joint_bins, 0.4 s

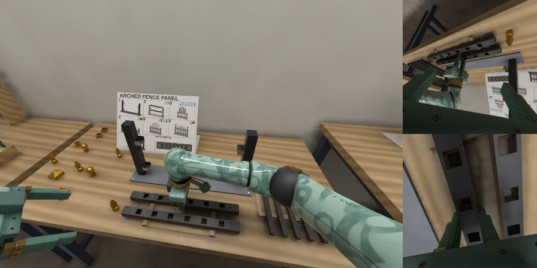R joints 73 13 -76 79 96 -110 31, 529 -38 23, 0 0 -100, -92 38 0, 28. L joints 67 81 -58 129 119 -57 -12, 448 223 215, 29 -65 -70, 92 40 0, 110. Torso joints 232. Base. Head -14 36. Camera 198 -22 562, 79 -20 -58, -25 -97 0

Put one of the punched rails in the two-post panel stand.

138 131 128 138 144 116 140 1 128 128 128 128 128 128 128 255 128 128 128 128 128 128
